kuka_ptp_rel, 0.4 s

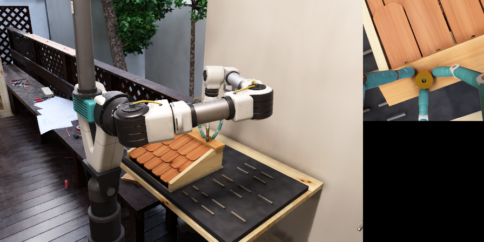R joints 99 28 -95 90 -83 89 -157, 519 -28 168, 0 0 -100, 78 63 0, 33, tips 0 -23 200, 20 11 199, -20 11 200. Torso joints 405. Base. Camera -375 -882 764, 60 70 -39, 77 -64 3

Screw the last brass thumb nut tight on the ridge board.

PTP_REL {A1 -0.04, A2 -0.05, A3 0.02, A4 -0.10, A5 0.02, A6 0.00, A7 0.18}
GRIP(33.0)
SET_thumb({thumb_x 0.0, thumb_y 2.0, thumb_z 0.0})
SET_index({index_x -1.0, index_y -0.6, index_z 0.0})
SET_middle({middle_x 1.6, middle_y -0.5, middle_z 0.0})
